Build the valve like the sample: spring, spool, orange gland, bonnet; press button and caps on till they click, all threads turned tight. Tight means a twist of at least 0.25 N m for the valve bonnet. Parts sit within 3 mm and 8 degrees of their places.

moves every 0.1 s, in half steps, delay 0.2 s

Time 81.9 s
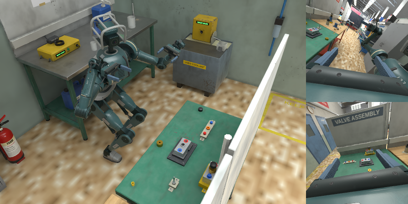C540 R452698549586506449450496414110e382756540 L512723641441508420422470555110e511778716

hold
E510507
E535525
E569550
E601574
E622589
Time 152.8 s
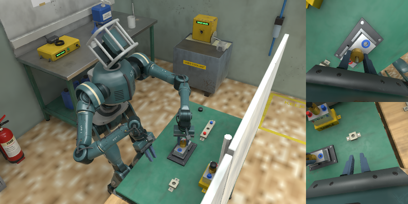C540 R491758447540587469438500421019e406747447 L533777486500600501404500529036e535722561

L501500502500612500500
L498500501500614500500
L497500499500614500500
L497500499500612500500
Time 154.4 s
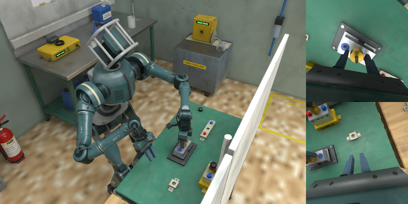C540 R491758447540587469438500421019e406747447 L533777487500600501522499598048e536721561

L500480500500394500500
L500478500500392500500
L500478500500392500500
L500478500500390500500
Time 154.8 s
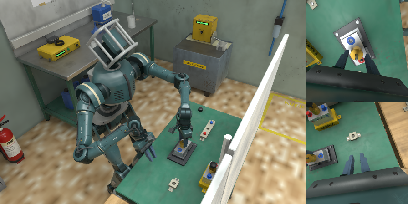C540 R491758447540586469438500421019e406747447 L533773487500600501452499588048e536719561

L500480500500390500500e499500498
L500480500500414500500
L501480502500456500500
L506482513498482501500
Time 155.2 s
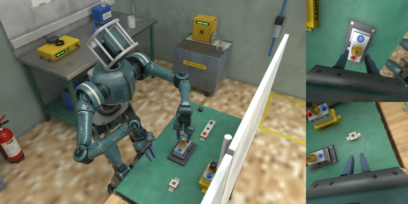C540 R491758447539587469438500421019e406747447 L533769487500600501406500534048e536718561

L512490528496486498500
L521498546493478497505
L527502561490470495500
L532506572490466495500
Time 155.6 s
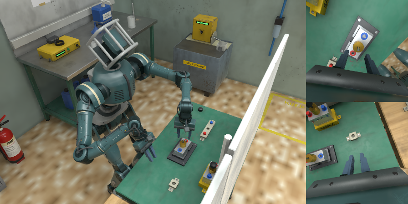C540 R491758447540586469438500421019e406747447 L535766490501600499403501522049e538717564

L534508575490464495500
L533510574490464495500
L533510574490464495500
L533512574490464495500
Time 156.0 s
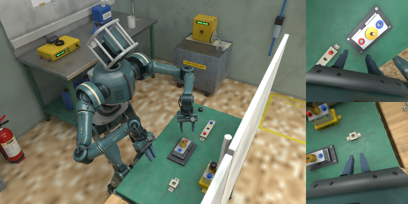C540 R491758447540587469438500421019e406747447 L542768507507599491400507494053e548719586

L534512575490462495500
L534512575490462495500
L534510575490464495500
L534510575490464495500
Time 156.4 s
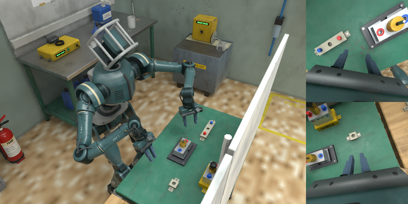C540 R491758447540587469438500421019e406747447 L549770522515598486406509467053e551721604

L534510575489464493500
L535510577489464493500
L534512575490464495500
L534512575490464495500
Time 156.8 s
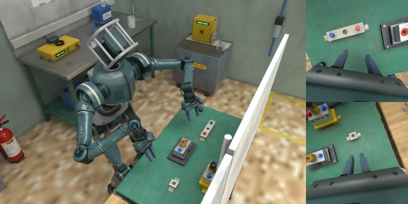C540 R491758447540587469438500421019e406747447 L556772538523596483418510443053e549723623

L534510575490464495500
L535510577490464495500
L535512577490464495500
L535512577490462492500
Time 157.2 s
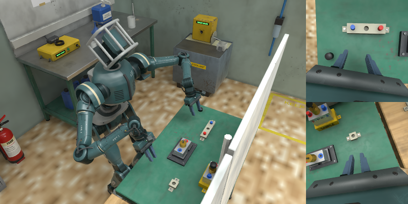C540 R491758447540586469438500421019e406747447 L563775554532593482436507423053e544723639

L533514578489462493500
L531514575490464495500
L531516570490468495500
L525518557492474495500
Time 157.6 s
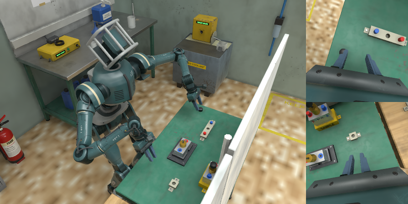C540 R491758447540586469438500421019e406747447 L570777570540590485459503409053e536722652

L517520539495482496500
L508518521499490498500
L504516507500496500500
L501510502
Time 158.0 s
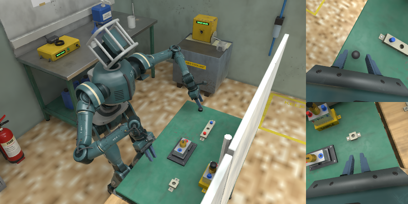C540 R491758447540586469438500421019e406747447 L574781579545588487472500404053e532721658

hold
L500500500
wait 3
L502508496500500500490
L503518493
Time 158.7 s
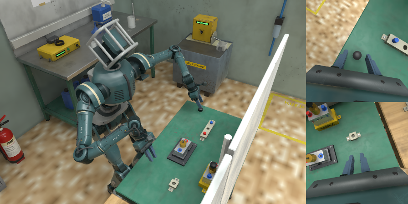C540 R491758447540586469438500421019e406747447 L574782579545589488473500404053e532721658

L505534492
L503544493
L502540496
L501528497
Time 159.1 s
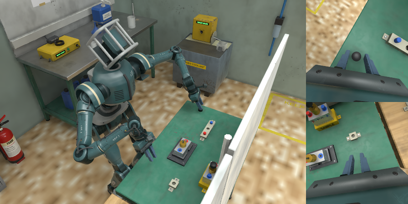C540 R491758447540586469438500421019e406747447 L575789578545589488473500404043e533723656

L500514500e504496495
hold
hold
L500500500500500500460
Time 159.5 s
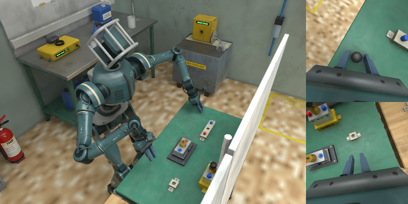C540 R491758447540586469438500421019e406747447 L575792578545589488473500404043e534724655

L500500500500500500460
L500500500500500500460
L500500500500500500466
hold
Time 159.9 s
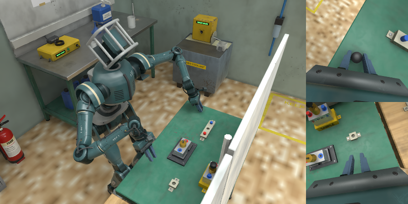C540 R491758447540586469438500421019e406747447 L575792578545589488473500404031e534723655

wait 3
L498490497
L496482489500502500500
L487474466500508500500
L475472443500516500500
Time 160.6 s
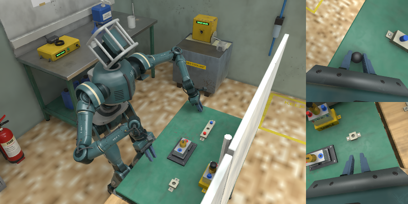C540 R491758447540587469438500421019e406747447 L575791577545589488473500404031e534723655

L465468418500522500500
L459464405500524500500
L458464399500526500500
L455466399500526500500
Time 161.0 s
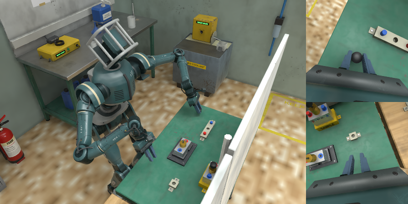C540 R491758447540586469438500421019e406747447 L569785564543589482462500408031e538724649

L455468399498526501500e533500424
L455468399498526501500
L458466399500526500500
L455468399500528500500
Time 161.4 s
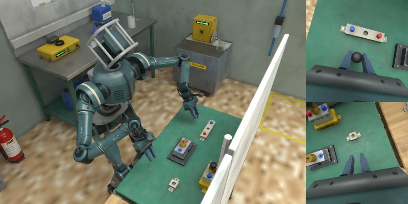C540 R491758447539586469438500422019e406747447 L560778543539589474445500416031e546726634

L455468399500528500500
L456468400500526500500
L456466400499526498500e504482406
L455466399497526499500
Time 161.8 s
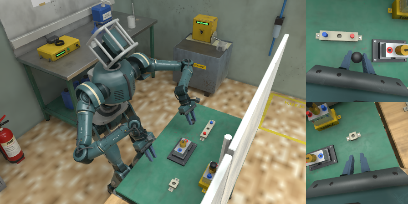C540 R491758447539586469438500422019e406747447 L550771520532589467428500430031e550725610

L455468399498526501500
L456470400498526501500
L457474407500524500500
L462480418500522500500
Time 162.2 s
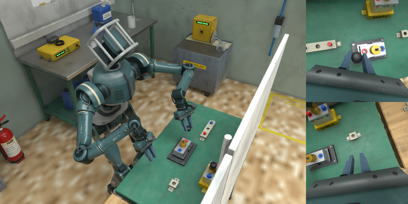C540 R491758447539587469438500422019e406747447 L542765501526589462418500443031e550723596

L471492440500516500500
L484504463497508499500
L492512484
L497512495500502500500
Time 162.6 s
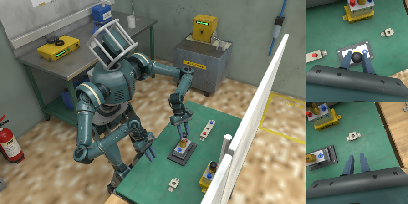C540 R491758447540586469438500421019e406747447 L534762485521589459411500455031e546721579

L500508500
L501502502500500500500
L501500502
hold
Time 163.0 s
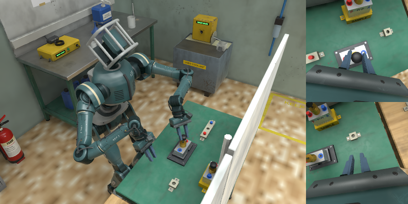C540 R491758447540586469438500421019e406747447 L534764484521589458410500456031e545722579

hold
L500508500
L500516500
L500518500
L500516500
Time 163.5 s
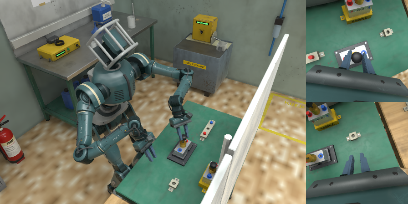C540 R491758447540587469438500421019e406747447 L534764485521588458410500455031e545722579

L500516500
L500518500
L500516500
L500514500
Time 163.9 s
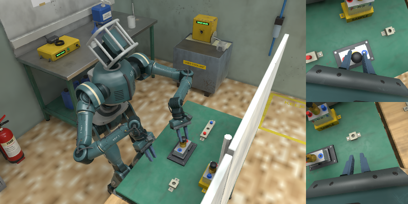C540 R491758447540587469438500421019e406747447 L534768485521588458410500455031e545725579

L500520500
L502526499
L502532499
L503536501
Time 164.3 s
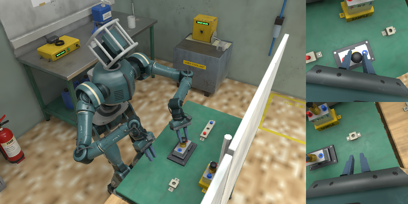C540 R490758448540586469438500421019e406747447 L534769485521588457410500455031e545725579

hold
L501532502
L501522502
L501512502
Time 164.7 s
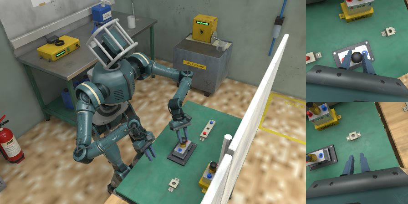C540 R490758448540586469438500421019e406748447 L534769484522587456410500455031e545726580

L499510503
hold
hold
L501502502
L499494503
